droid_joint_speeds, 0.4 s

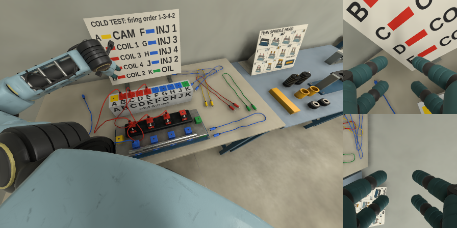R joints 70 97 -55 114 145 -35 -52, 510 -289 1238, 70 69 -21, 8 21 97, 30, tips 19 -23 131, 19 23 131, -19 23 131, -19 -23 131. L joints 127 104 -123 135 38 -93 125, 412 497 1047, 44 59 -67, 25 -80 -54, 29, tips 19 23 131, 19 -23 131, -19 -23 131, -19 23 131. Torso joints 706. Base. Head 25 58. Camera 114 29 1392, 48 22 -85, 42 -91 0

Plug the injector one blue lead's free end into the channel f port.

[0.00, -0.01, 0.00, 0.00, -0.01, 0.00, 0.00, 0.73, 0.000, 0.000, 0.000, 0.000, 0.000, 0.000, 0.000, 0.000, 0.000, 0.000, 0.000, 0.000, -0.20, 0.68, -0.09, -0.25, -0.57, 0.86, 0.25, 0.74, 0.000, 0.000, 0.000, 0.000, 0.000, 0.000, 0.000, 0.000, 0.000, 0.000, 0.000, 0.000, 0.000, 0.000, 0.000, 0.000, 0.00, 0.00]
